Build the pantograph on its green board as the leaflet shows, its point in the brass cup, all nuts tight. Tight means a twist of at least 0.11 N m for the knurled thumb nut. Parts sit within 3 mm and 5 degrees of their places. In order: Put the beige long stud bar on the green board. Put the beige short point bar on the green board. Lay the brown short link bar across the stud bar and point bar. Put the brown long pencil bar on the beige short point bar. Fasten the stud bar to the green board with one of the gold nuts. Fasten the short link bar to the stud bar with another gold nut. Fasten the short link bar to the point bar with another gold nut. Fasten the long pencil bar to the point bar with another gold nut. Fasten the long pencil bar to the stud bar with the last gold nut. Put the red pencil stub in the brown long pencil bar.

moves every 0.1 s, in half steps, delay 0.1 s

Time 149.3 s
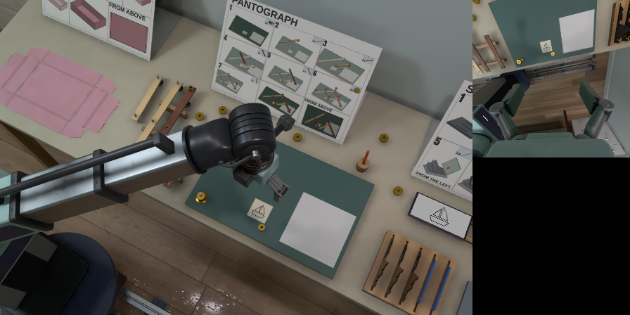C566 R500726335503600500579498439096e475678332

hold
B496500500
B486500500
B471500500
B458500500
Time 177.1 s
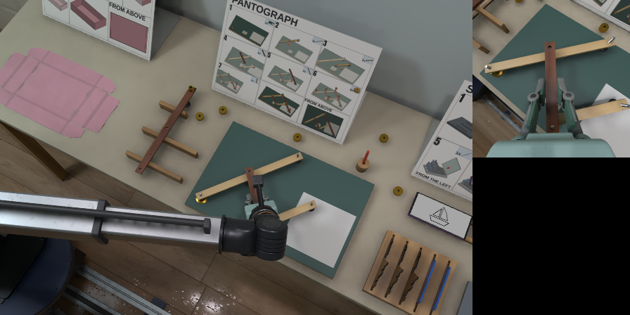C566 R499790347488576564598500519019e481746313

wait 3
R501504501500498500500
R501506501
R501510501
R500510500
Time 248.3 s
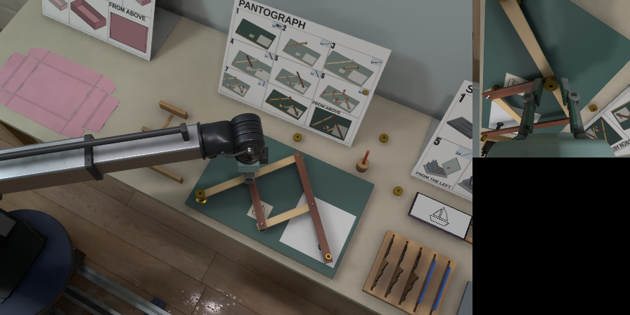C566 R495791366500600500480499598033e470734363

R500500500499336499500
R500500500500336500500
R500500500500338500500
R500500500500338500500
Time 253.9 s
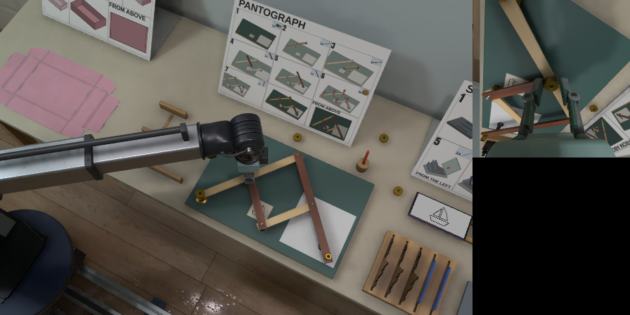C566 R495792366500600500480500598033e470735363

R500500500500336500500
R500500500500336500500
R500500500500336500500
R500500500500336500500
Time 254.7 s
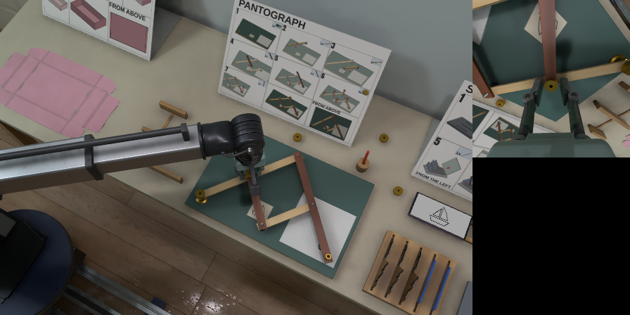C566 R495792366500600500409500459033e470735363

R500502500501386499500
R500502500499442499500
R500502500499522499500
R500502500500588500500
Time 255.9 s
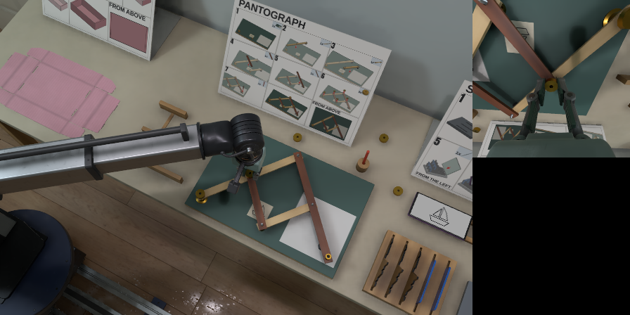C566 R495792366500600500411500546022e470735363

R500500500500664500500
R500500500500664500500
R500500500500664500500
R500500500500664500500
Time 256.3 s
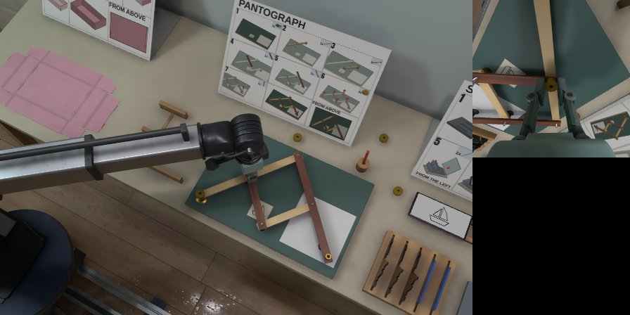C566 R495792366500600500491500600022e470735363

R500500500500664500500
R500500500500664500500
R500500500500664500500
R500500500500664500500
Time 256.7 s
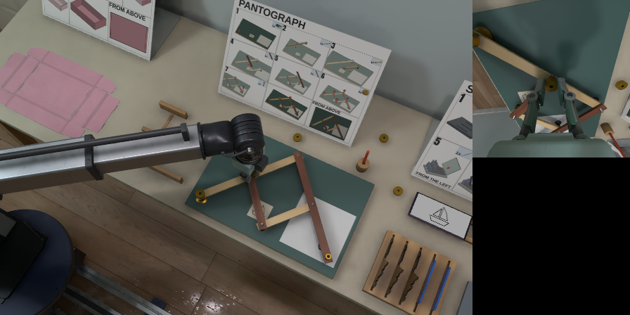C566 R495792366500600500573500569022e470735363

R500500500500664500500
R500500500500664500500
R500500500500664500500
R500500500500656500500
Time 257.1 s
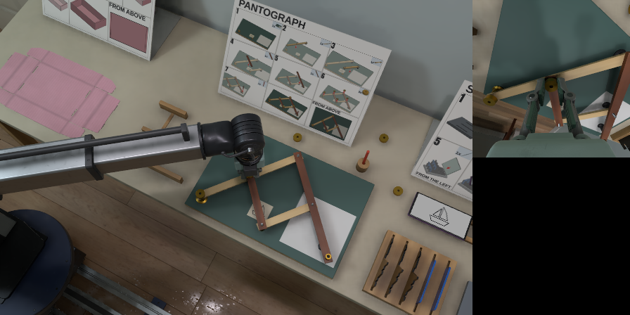C566 R495792366500600500600500497022e470735363

R500500500500614500500
R500500500500566500500
hold
hold
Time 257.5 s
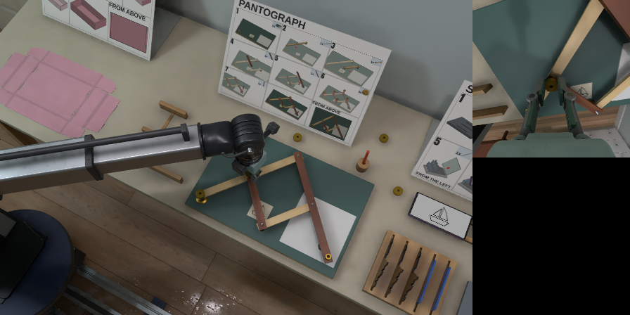C566 R495792366500600500576500434022e470735363

hold
hold
R500500500500450500515
R500500500500400500511
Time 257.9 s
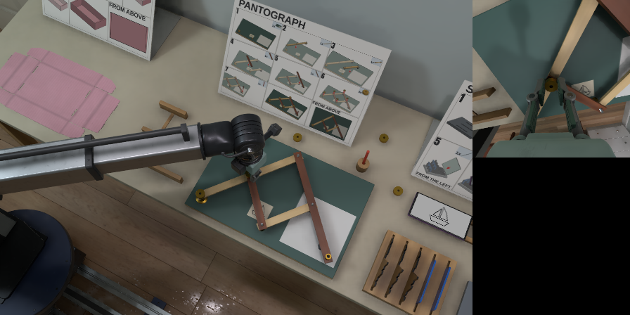C566 R495792366500600500573500432022e470735363

R500500500500360500500
R500500500500346500500
R500500500501340499500
R500500500501338499500
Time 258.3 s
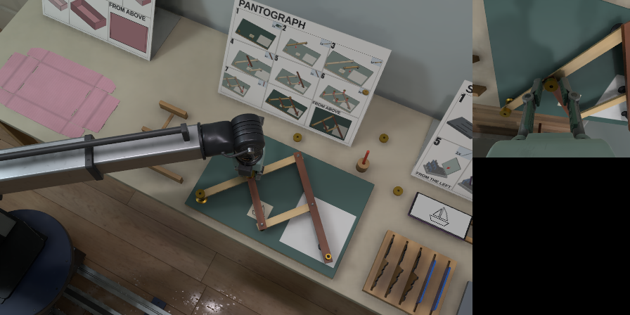C566 R495792366500600500600500497033e470735363

R501500499500336500500
R500500500500336500500
R500500500500336500500
R500500500500336500500
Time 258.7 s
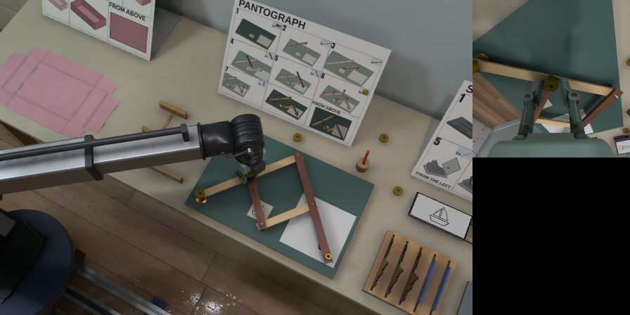C566 R495792366500600500564500577033e470735363

R500500500500336500500
R500500500500336500500
R500500500500336500500
R500500500501336499500
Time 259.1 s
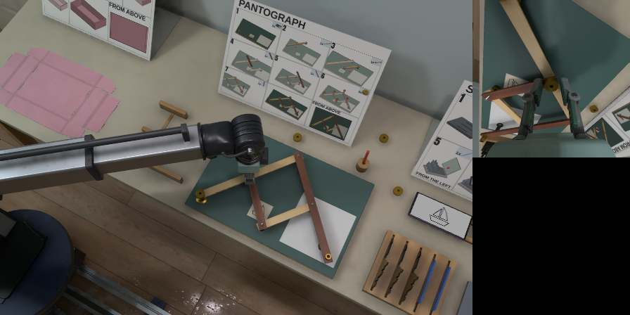C566 R495792366500600500480500598033e470735363

R500500500501336499500
R500500500501336499500
R500500500499338499500
R500500500499338499500
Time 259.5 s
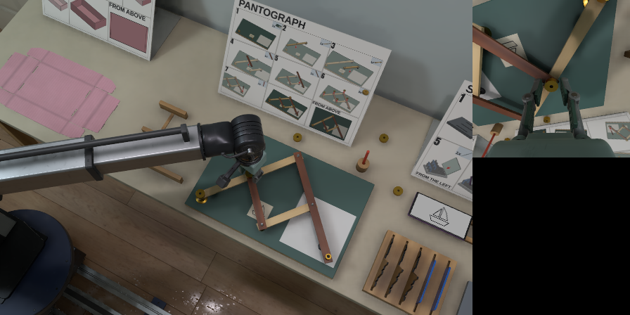C566 R495792366500600501411500545033e470735362

R500500500499336499500
R500500500500336500500
R500500500500336500500
R500500500500344500467
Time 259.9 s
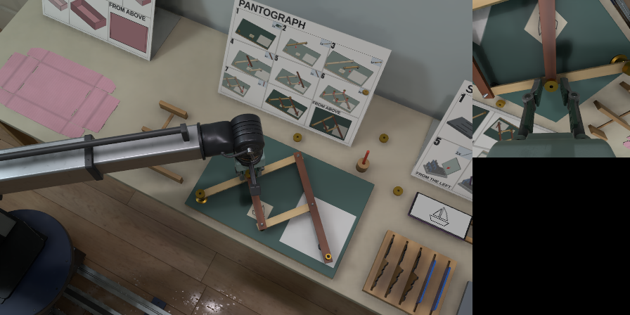C566 R495792366500600500409500459033e470735363

R500500500500386500500
R500502500500434500500
hold
hold
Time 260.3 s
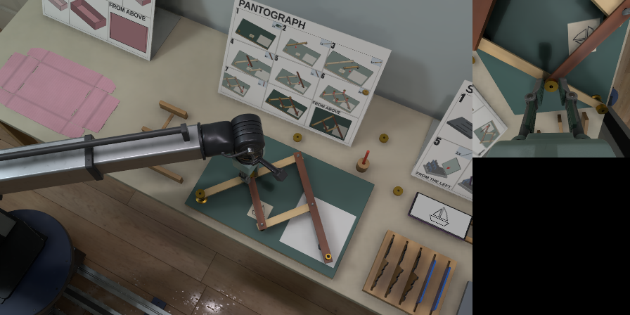C566 R495792366500600500446500416024e470735363

hold
R500502500500508500500
R500502500500550500500
R500502500500596500500
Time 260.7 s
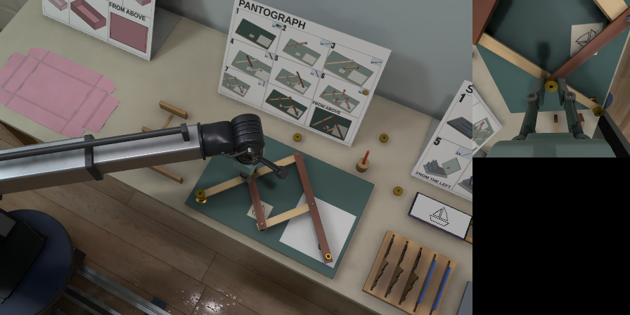C566 R495792366500600500447500415023e470735363

R500502500500634500500
R500502500500652500500
R500502500500658500500
R500502500500660500500
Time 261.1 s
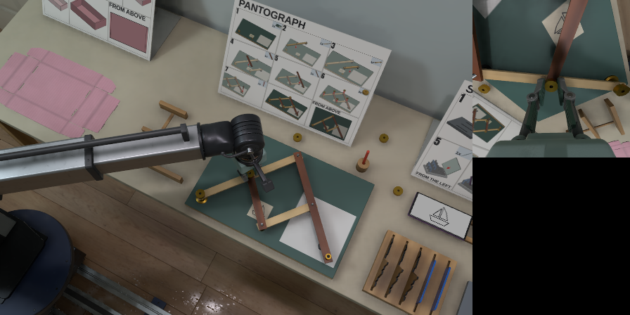C566 R495792366500600500409500459022e470735363

R500502500500662500500
R500502500500662500500
R500500500500662500500
R500500500501662501500
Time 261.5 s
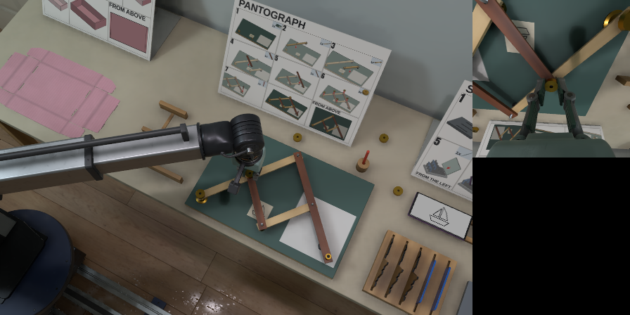C566 R495792366500600500410500544022e470735363

R500500500501662501500
R501500499500662500500
R500500500500662500500
R501500501500662500500
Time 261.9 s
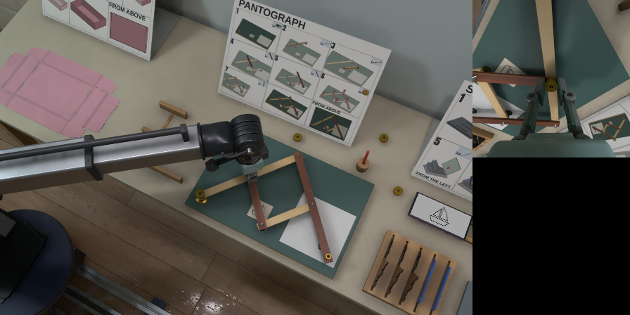C566 R495792366500600500489500599022e470735363

R500500500500662500500
R500500500500662500500
R500500500500662500500
R500500500500654500500
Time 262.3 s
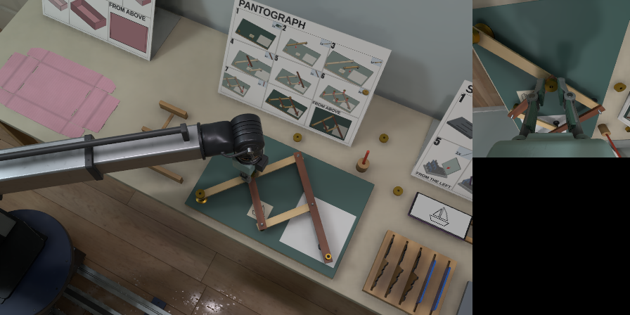C566 R495792366500600500570500572022e470735363

R500500500500614500500
R500500500500566500500
hold
hold
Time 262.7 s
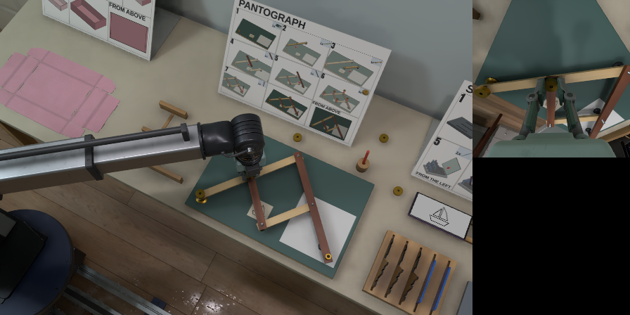C566 R495792366500600500598500521022e470735363

hold
hold
R500500500500522500500
R500500500500544500500
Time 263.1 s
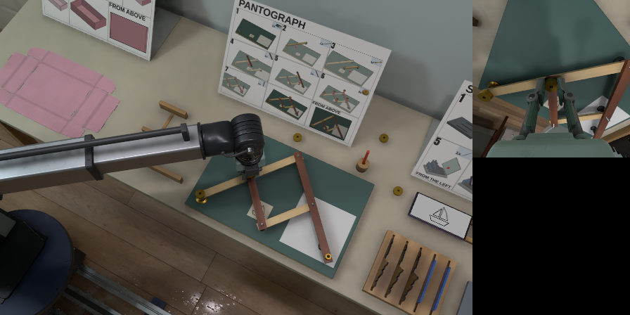C566 R495792366500600500598500518022e470735363

R500500500500562500500
R500500500500568500500
R500500500500572500500
R500500500500572500500
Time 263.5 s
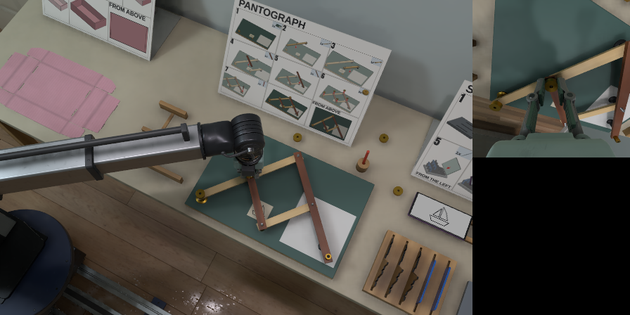C566 R495792366500600500600500491022e470735363

R500500500500572500500
R500500500500572500500
R500500500500572500500
R500500500500572500500
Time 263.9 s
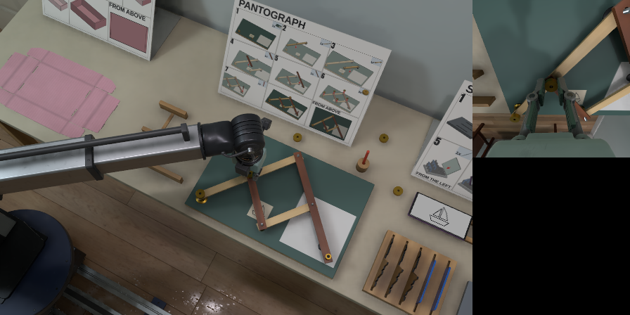C566 R495792366500600500586500449022e470735363

R500500500500572500500
R500500500500572500500
R500500500500574500500
R500500500500570500500
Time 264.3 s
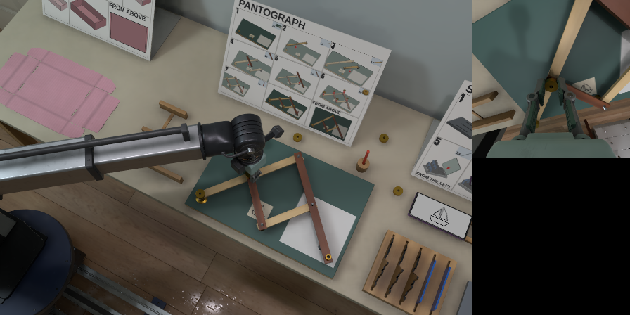C566 R495792366500600500560500420022e470735363

R500500500500498500500
hold
hold
hold
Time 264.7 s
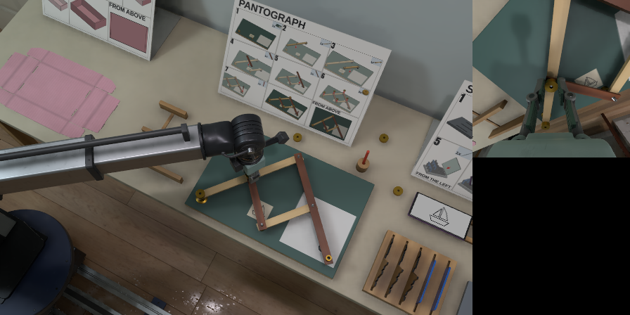C566 R495792366500600500554500416022e470735363

hold
R500500500500498500518
hold
hold
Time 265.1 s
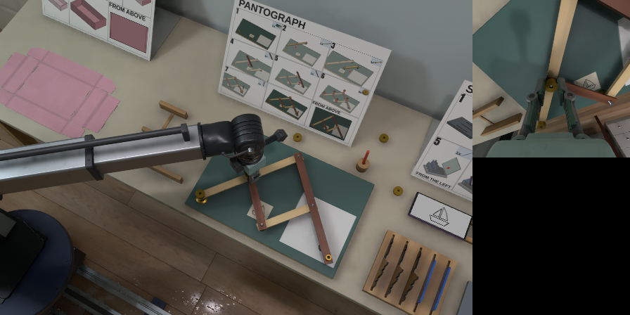C566 R495792366500600500556500417024e470735363

hold
hold
hold
R500500500500466500493
R500500500500434500500
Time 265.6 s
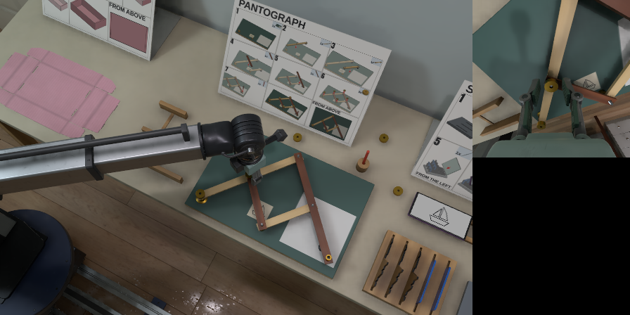C566 R495792366500600500557500418040e470735363

R500500500500414500500
R500500500500410500500
R500500500500410500500
R500500500500416500500
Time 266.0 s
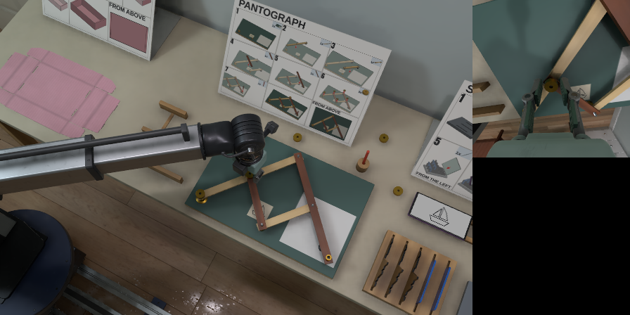C566 R495792366500600500587500451033e470735363

R500500500500438500500
hold
hold
R500500500500496500467
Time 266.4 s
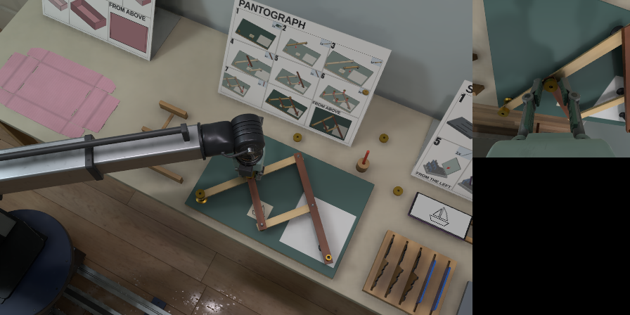C566 R495792366500600500598500481033e470735363

hold
hold
hold
hold
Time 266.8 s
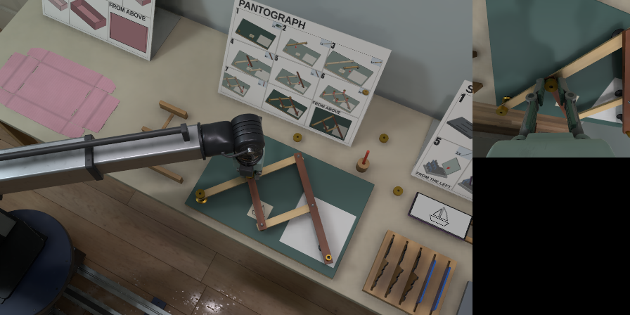C566 R495792366500600500598500482023e470735363

hold
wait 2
R500500500500508500500
R500500500500516500500
R500500500500522500500
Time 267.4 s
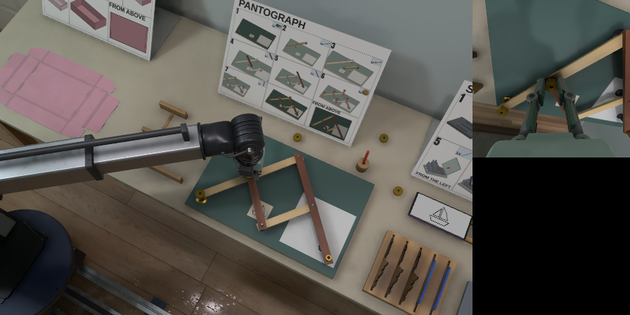C566 R495792366500600499598500480022e470735363

R500500500500498500500
hold
hold
R500500500
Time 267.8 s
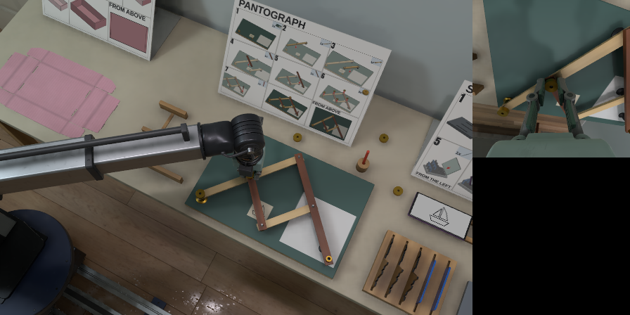C566 R495792366500600500598500479022e470735363

hold
R500500500500500500518
hold
hold
hold
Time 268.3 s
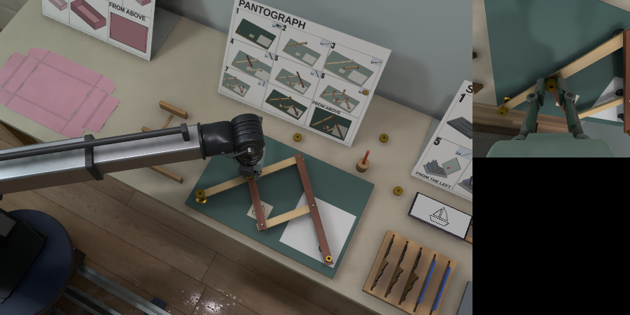C566 R495792366500600500598500480030e470735363

hold
hold
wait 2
R500482500
R500462500500494500500
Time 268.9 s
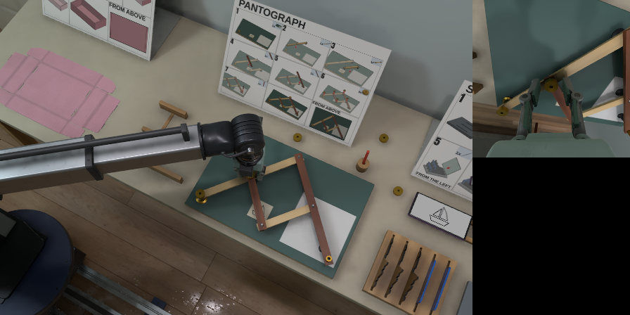C566 R495792366500600500598500480040e470735363

R500448500500468500500
R500442500500436500500
R500446500500404500500
R500452500500384500500
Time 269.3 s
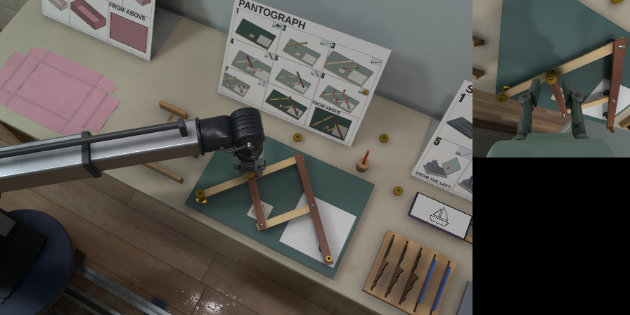C566 R495783366500600500600500508040e470727363

R500458500500378500500
R500462500500384500500
R500470500500404500500
R500480500500428500500
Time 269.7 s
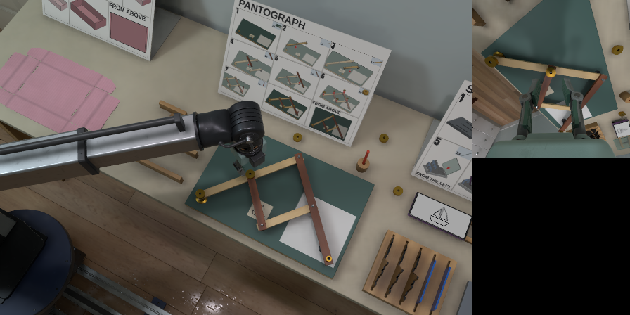C566 R495777366501600500576499565040e470722363

R500488500500456500500
hold
hold
hold
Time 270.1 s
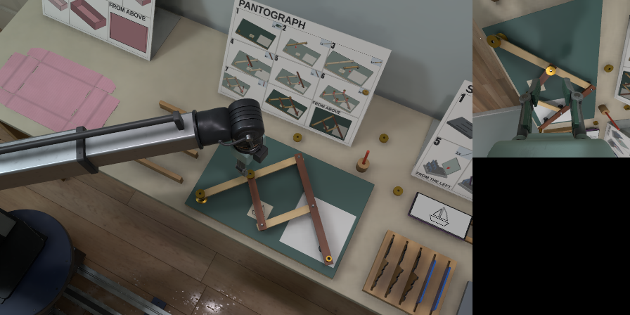C566 R495775366501600500563499578040e470720362

hold
hold
B502500500
B509500500
B520500499
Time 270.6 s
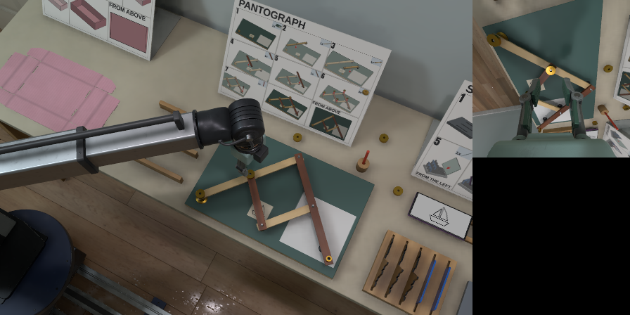C566 R496775365501600500562499578040e471720362

B530500499
B539500499
B547500499
B554500499
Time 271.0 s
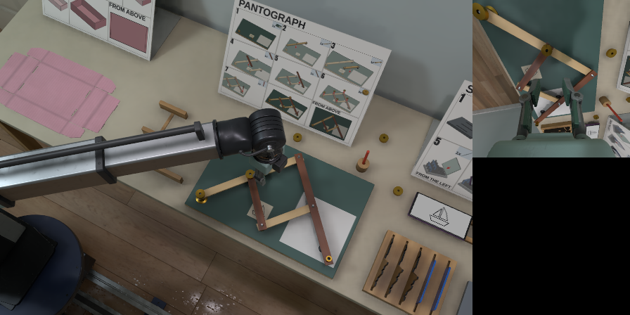C566 R510775357501600500562499578040e485720353

B560500499
B564501499
B566501499
B566500498
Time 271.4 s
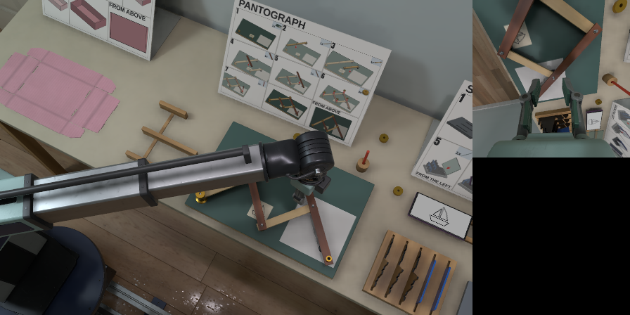C566 R532775345501600500563499578040e503720343

B566500498
B564501499
B560501499
B554501499
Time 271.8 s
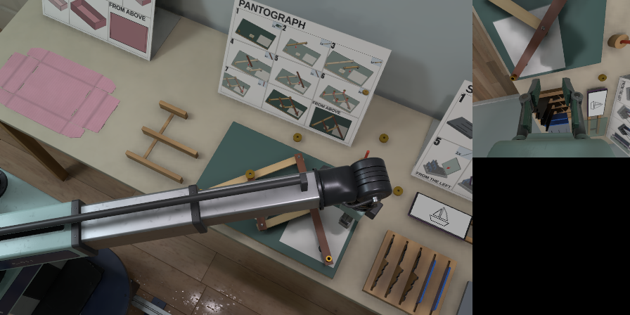C566 R560776329501600500563500578040e535720325

B547501499
B540500499
B531500499
B521501499
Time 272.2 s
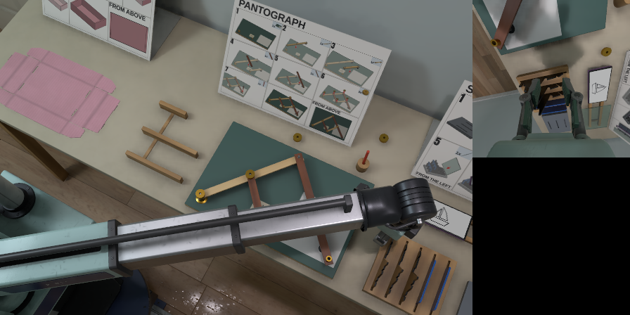C566 R576775319501600500563499577040e551720316

B511501500
hold
hold
hold
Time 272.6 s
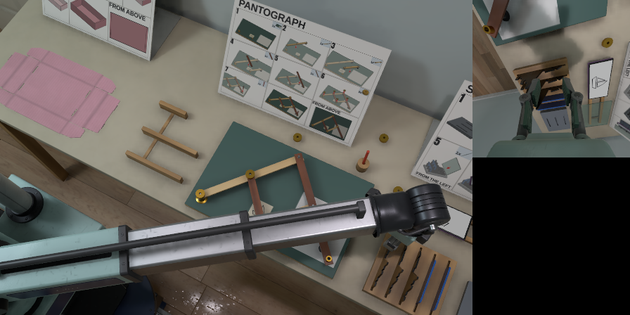C566 R578775318501600500563499577040e553720315

hold
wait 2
R504502510500484500500
R509506524500466500500
R519510546500438500500
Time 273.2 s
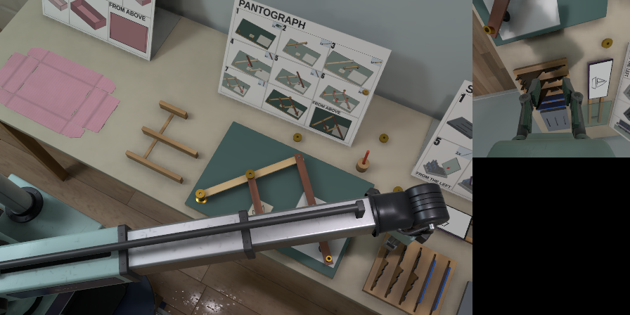C566 R579775319501600500560499580040e554720316

R525514564500412500500
R532518580500390500500
R533522590499376501500
R536522593499368501500
